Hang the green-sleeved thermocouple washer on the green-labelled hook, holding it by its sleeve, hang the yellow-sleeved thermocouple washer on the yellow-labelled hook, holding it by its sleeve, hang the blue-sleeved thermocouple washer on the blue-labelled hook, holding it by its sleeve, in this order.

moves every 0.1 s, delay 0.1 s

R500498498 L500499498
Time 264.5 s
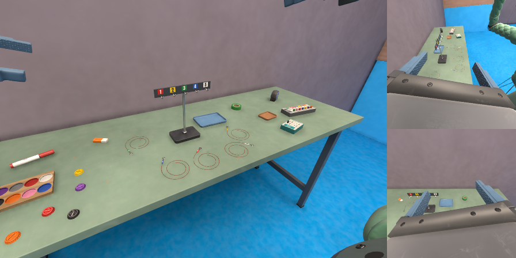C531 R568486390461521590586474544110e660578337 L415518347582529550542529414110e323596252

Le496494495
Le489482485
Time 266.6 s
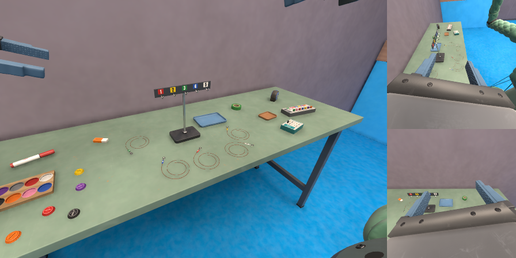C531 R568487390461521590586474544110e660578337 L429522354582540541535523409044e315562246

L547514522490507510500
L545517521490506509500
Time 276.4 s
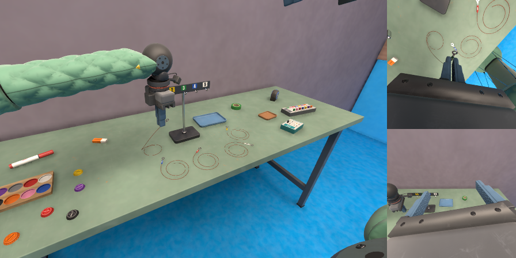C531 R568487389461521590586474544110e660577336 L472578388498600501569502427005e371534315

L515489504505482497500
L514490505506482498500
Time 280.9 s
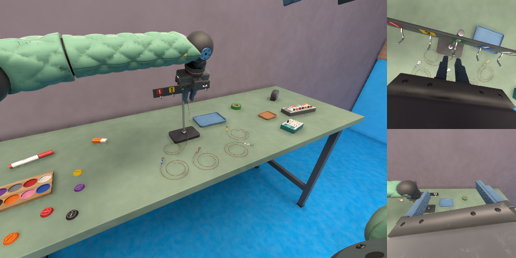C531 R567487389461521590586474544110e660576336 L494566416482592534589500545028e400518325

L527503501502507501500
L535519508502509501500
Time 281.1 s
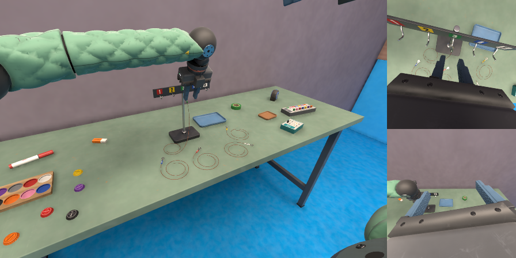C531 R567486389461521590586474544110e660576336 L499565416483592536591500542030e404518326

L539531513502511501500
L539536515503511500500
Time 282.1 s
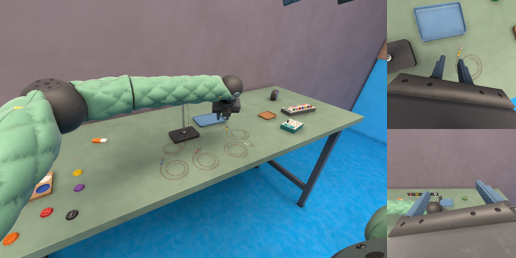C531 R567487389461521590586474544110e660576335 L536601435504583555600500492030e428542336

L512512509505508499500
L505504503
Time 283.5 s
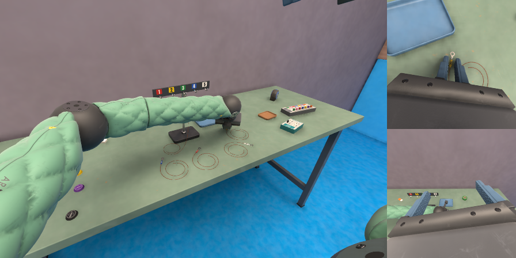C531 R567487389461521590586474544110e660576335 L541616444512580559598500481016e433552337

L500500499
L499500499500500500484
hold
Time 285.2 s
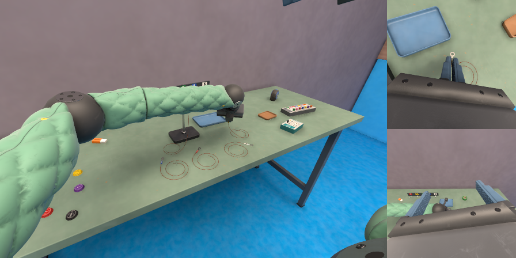C531 R567487389461521590586474544110e660576335 L542605442511580559598500481005e432546337

hold
L491492493503498500500
L481486486506495500500
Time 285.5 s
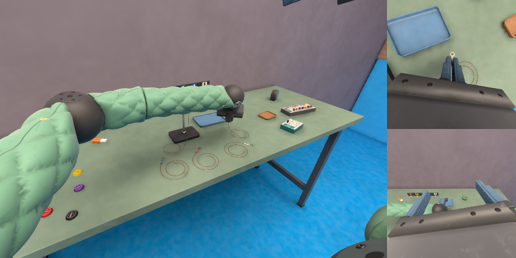C531 R567487389461521590586474544110e660576335 L541604441511579561598500482005e430545336

L468478479509493500500
L462474473511491500500
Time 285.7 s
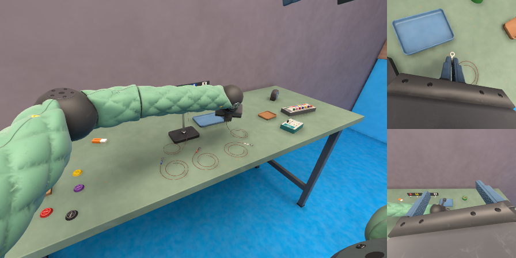C531 R567487389461521590586474544110e660576335 L537601438509576564599501485005e423540335

L458471471512490500500e465476490
L458472471512489500500e469477489
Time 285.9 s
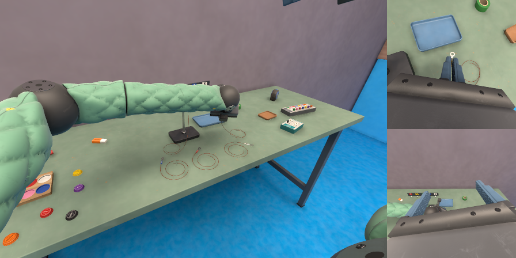C531 R567486389461521590586474544110e660576336 L526594431503568573600502494005e414534333

L457472471512489501500e470479488
L458472470512489501500e472483488
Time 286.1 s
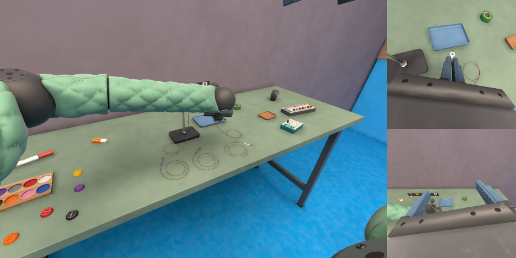C531 R567486389461521590586474544110e660576336 L520590427499563578600502500005e406529330

L457471470513489500500e473483487
L457470470513489500500e476483487
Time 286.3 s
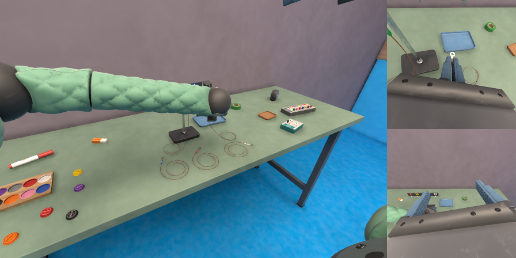C531 R567486389461521590586474544110e660576336 L511584421492556583600502508005e399524326

L460469472513488501500
L465467475514488502500
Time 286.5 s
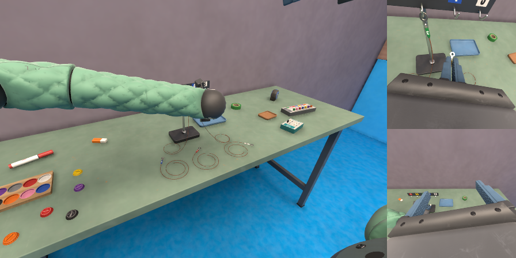C531 R567486389461521590586474544110e660576336 L500576413484546588598500518005e394520323

L473470481514487504500
L478470486514486505500e510482498
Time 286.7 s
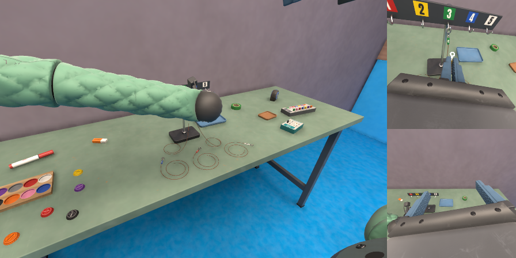C531 R567486389461521590586474544110e660576336 L494570409475536590596500527005e392516321

L483471488514487505500e519475498
L484470489513487505500e527461494
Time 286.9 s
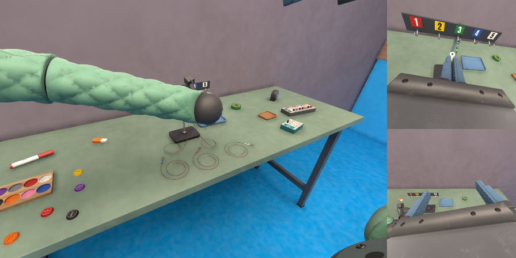C531 R567487389461521590586474544110e660576336 L490564407466526590594500535005e395511320

L484480496510489504500e529462494
L485490504507492503500e526472496
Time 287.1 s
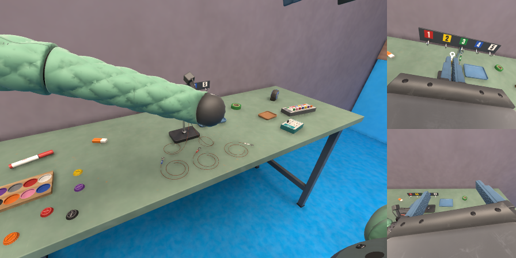C531 R567486389461521590586474544110e660576336 L487560406458517589590500543005e400501318

L489501508504496502500e516490501
L493504508e507502504
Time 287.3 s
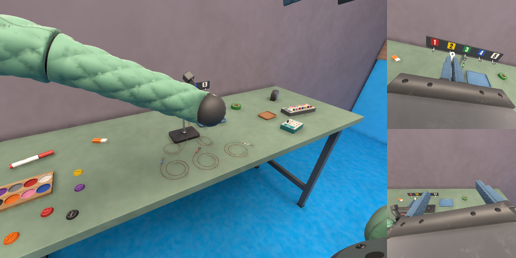C531 R567486389461521590586474544110e660576336 L484560408455514588589500546005e403497317

L496503505
hold
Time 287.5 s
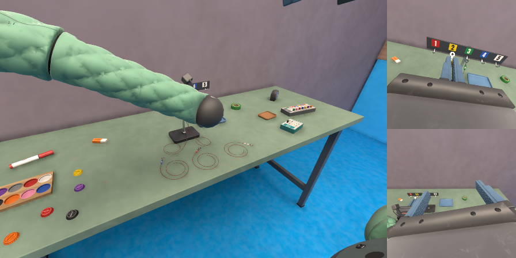C531 R567487389461521590586474544110e660576336 L483561409454514588589500546005e403498317

hold
hold
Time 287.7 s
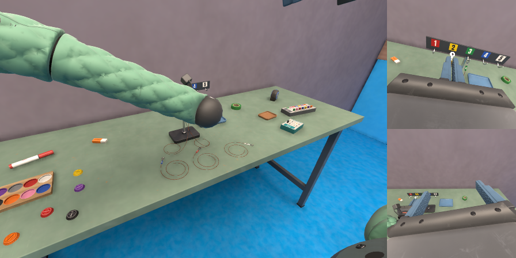C531 R567487389461521590586474544110e660576336 L484561410454514588589500546005e403498317

hold
hold
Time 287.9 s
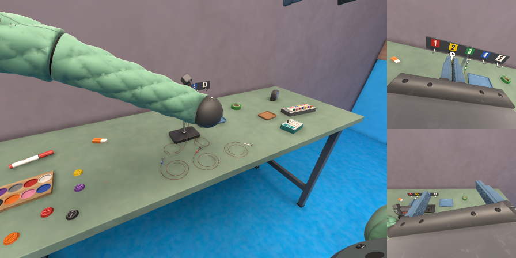C531 R567487389461521590586474544110e660576336 L484561410454514588589500546005e403498317

hold
hold
hold
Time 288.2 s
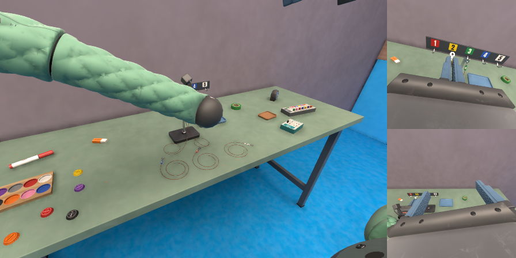C531 R567487389461521590586474544110e660576336 L484561410454514588589500546005e403498317

L499499499
L499501500
L498503501
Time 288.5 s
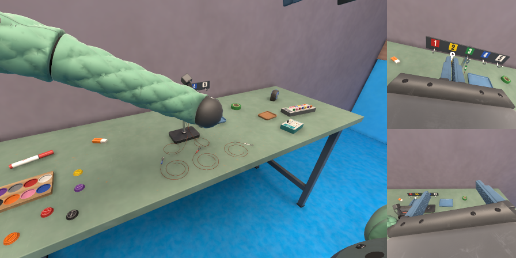C531 R567487389461521590586474544110e660576336 L483562410454514588589500546005e403498318

L498503502
L498503502
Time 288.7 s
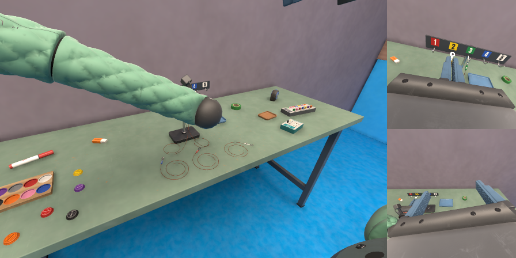C531 R567487389461521590586474544110e660576336 L483563411454514588589500546005e403499318

L498504502
L498504502
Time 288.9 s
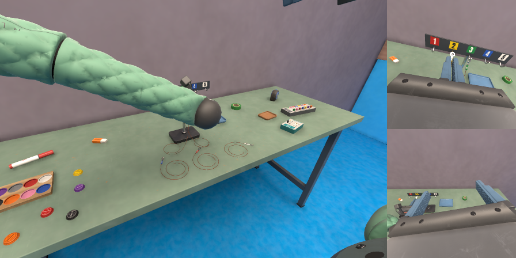C531 R567487389461521590586474544110e660576336 L483564412454514588589500546005e403500318

L498503502
L498502501
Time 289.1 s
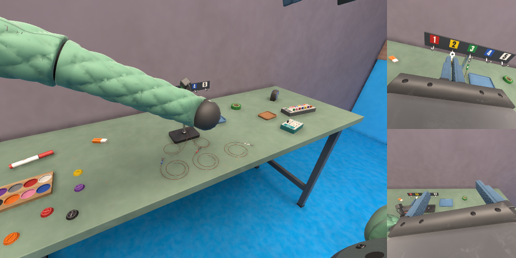C531 R567487389461521590586474544110e660576336 L482565412454514588589500546005e403501319

L498501500
hold
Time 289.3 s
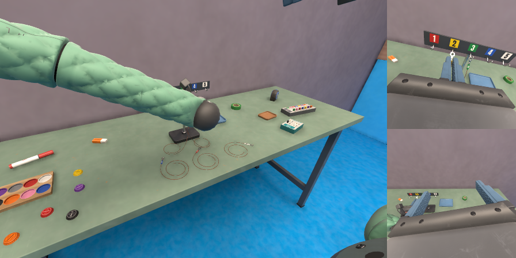C531 R567487389461521590586474544110e660576336 L482566412454514588589500546005e403501319

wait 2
L500498499500500500513
hold
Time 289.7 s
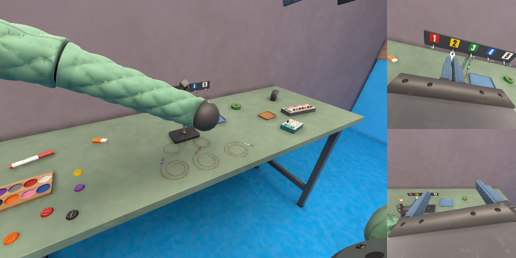C531 R567487389461521590586474544110e660576336 L482566412454514588589500546005e403501319

hold
hold
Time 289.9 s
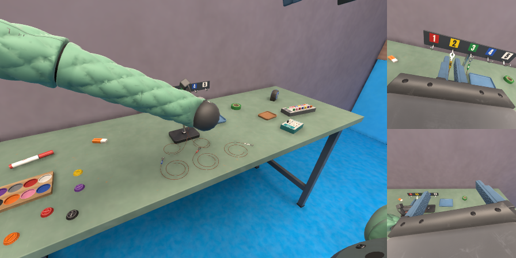C531 R567487389461521590586474544110e660576336 L482566413454514588589500546018e403501319

L501498495
L504497489
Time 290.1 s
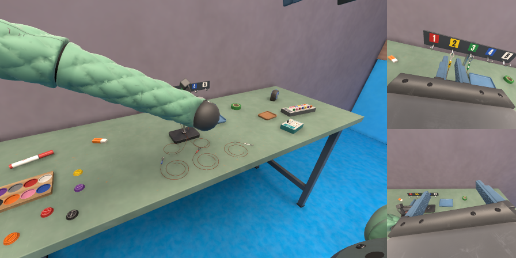C531 R567487389461521590586474544110e660576336 L482566413454514588589500546018e403501319

L506498482499501499512
L506502476497502499500e499500499
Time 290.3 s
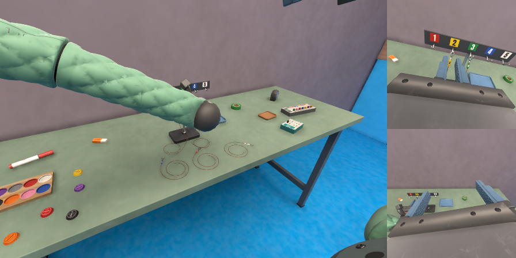C531 R567487389461521590586474544110e660576336 L483565410455514588589500546028e403501319

L501510475493505497500e489502497
L495519478488508496500
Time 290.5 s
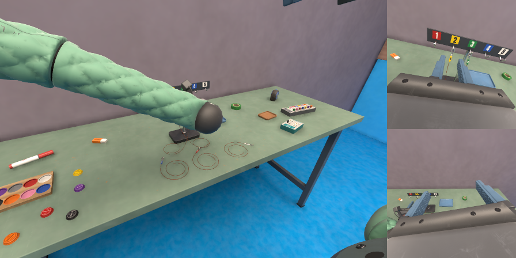C531 R567486389461521590586474544110e660576336 L485566405457517589590501544030e400500317

L488525481485509495500
L487528483485510494500
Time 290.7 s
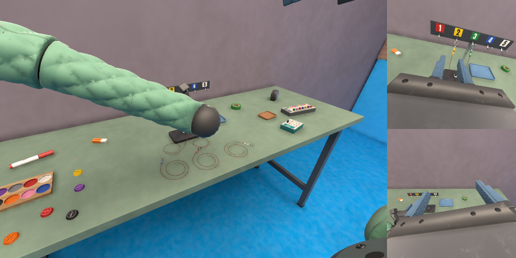C531 R567487389461521590586474544110e660576336 L483571401463527589593502538030e393502316

L487528482485510494500e464516490
L488527482485510494500e467514489
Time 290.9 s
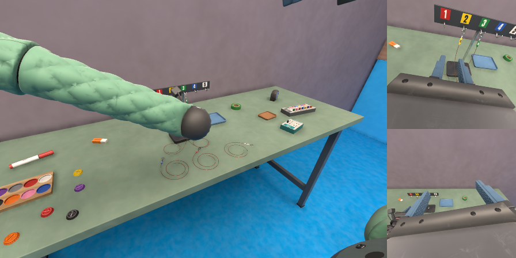C531 R567487389461521590586474544110e660576336 L480578397471539588595501531030e385505313

L489526481485510495500
L488527481484511497500
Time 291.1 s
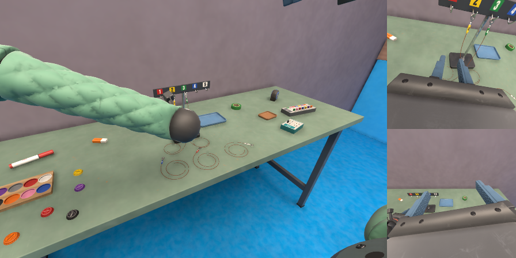C531 R567486389461521590586474544110e660577336 L478584394479549585597500524030e378507310

L487527481483510498500e473513488
L487526480484510498500e477510488
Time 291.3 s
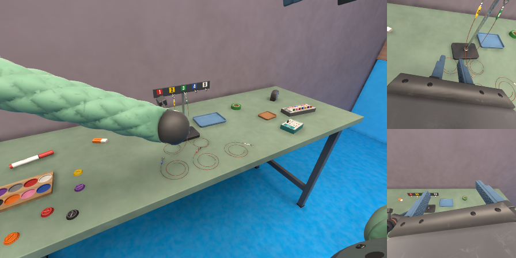C531 R567486389461521590586474544110e660577336 L476590390486559580599501516030e371510307

L487527480484510498500e477510488
R500498498 L487526480483510498500e479510489
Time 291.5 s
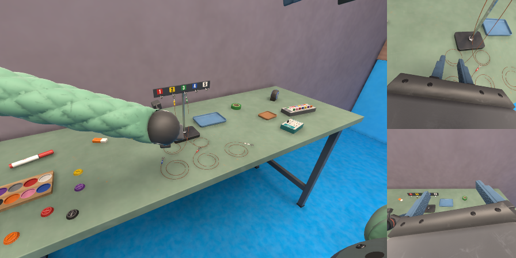C531 R568486389461521590586474544110e660576336 L472597385494570571600501507030e366511304

L488523481485509499500e482510491
L490518485489507499500e488508494
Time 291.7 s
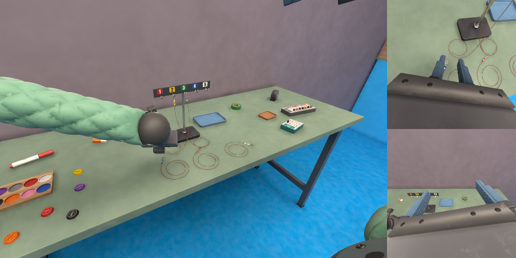C531 R568486389461521590586474544110e660577336 L470601382498576565600501502030e362512301

L494511490493505499500e493506497
Le498504500
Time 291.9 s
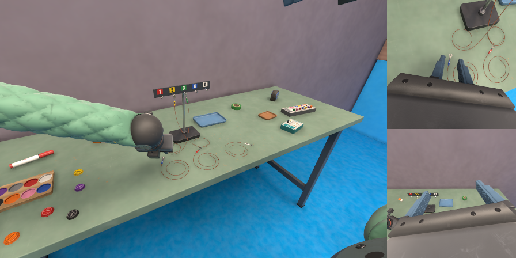C531 R568486389461521590586474544110e660577336 L469605379502581559600500496030e360513300

L500499498499501500500
hold
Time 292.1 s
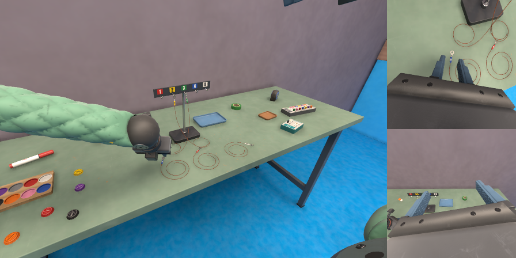C531 R568486389461521590586474544110e660577336 L469605379503581558600500496030e360513300

hold
L500503500500499500486
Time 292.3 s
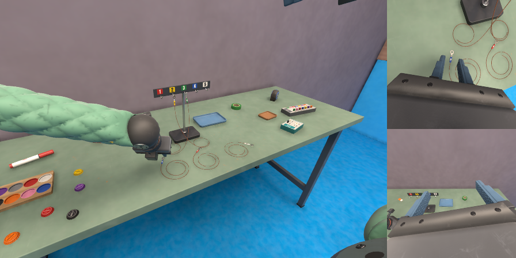C531 R568486389461521590586474544110e660577336 L469605379503582558600500495030e360513300

L500509502
L501516504
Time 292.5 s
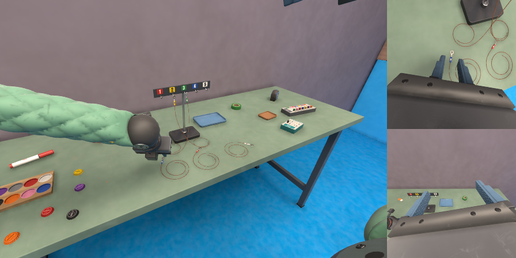C531 R568486389461521590586474544110e660577336 L469607380502582558600500496016e360515301

L501519505
L501517505500499500500e508514512
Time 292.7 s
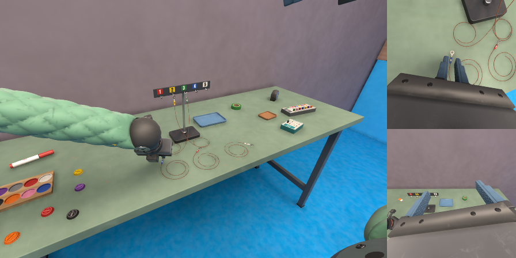C531 R568486389461521590586474544110e660577336 L469611381502582558600500496016e361518303

L501512504
L501507501
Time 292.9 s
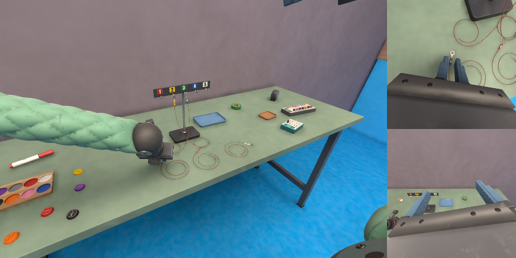C531 R568487389461521590586474544110e660577336 L469615382502582558600500497016e362520304

L500504500
hold
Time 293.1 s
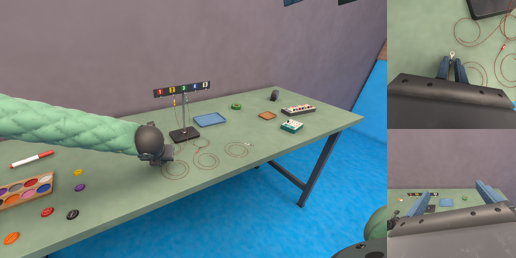C531 R568487389461521590586474544110e660577336 L469616382502582558600500497016e362521305

L499500500500500500484
hold
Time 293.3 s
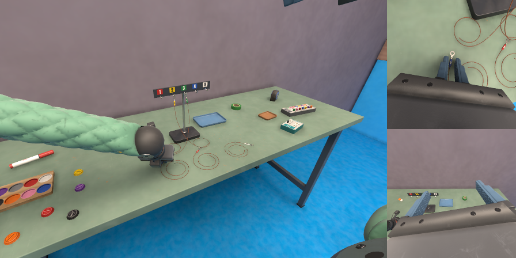C531 R568486389461521590586474544110e660577337 L469616383502582558600500497016e362521305

hold
hold
